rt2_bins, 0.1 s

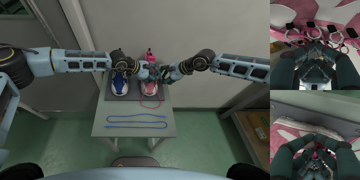R 537 -141 906, 31 50 -81, -92 -5 -38, 0, tips 19 -8 130, 19 7 130, -19 10 131, -19 -10 131. L 525 -104 937, 23 -75 -62, 93 -1 36, 0, tips 19 8 132, 19 -8 132, -19 -5 132, -19 7 132. Base. Head 0 55. Camera 142 -1 1370, 56 0 -83, 0 -100 0

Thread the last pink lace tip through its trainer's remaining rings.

0 128 128 128 128 128 128 222 128 128 128 128 128 128 128 128 128 128 128 128 128 128 128 128 128 128 255 128 128 128 128 128 128 128 128 128 128 128 128 128 128 128 128 128
